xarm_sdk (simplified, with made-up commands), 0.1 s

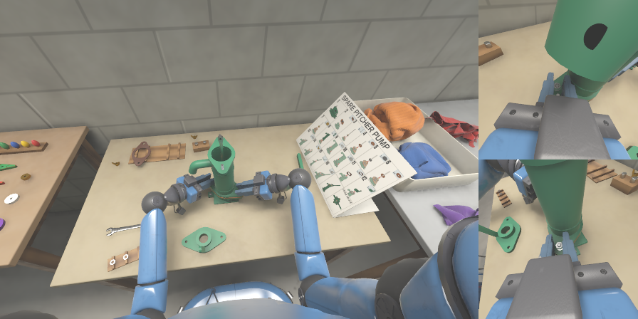R 479 -53 75, 21 86 -47, 97 -24 0, 19. L 539 58 74, 56 -75 -35, -80 -59 0, 19. Base. Camera 106 -9 716, 63 -7 -78, -11 -99 0
right.set_servo_cartesian([478.9, -53.1, 75.0, 179.9, -62.0, 76.4])
right.set_gripper_position(174)
left.set_servo_cartesian([538.8, 57.5, 73.7, 179.8, -69.6, -53.3])
left.set_gripper_position(175)
base.move(0.0, 0.0, 0.0)

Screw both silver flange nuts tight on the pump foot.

right.set_servo_cartesian([479.7, -53.2, 74.7, 179.9, -62.0, 90.9])
right.set_gripper_position(129)
left.set_servo_cartesian([538.1, 57.5, 74.3, 178.6, -69.9, -37.7])
left.set_gripper_position(130)
base.move(0.2, -0.2, 0.0)
